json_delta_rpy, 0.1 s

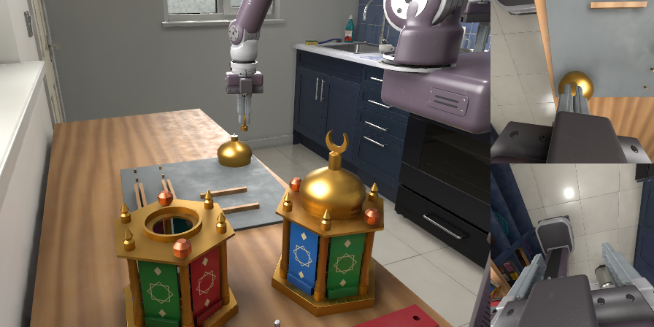R 330 -248 328, 0 0 -100, 0 -100 0, 94. L 487 341 157, 0 0 -100, 25 97 0, 5. Base. Camera -482 730 464, 85 -35 -39, -38 -93 0

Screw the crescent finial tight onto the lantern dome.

{"left": {"position": {"x": 15.3, "y": 1.6, "z": -2.9}, "rotation": {"roll": 0.1, "pitch": 0.0, "yaw": 2.8}, "grip": 0.00}}
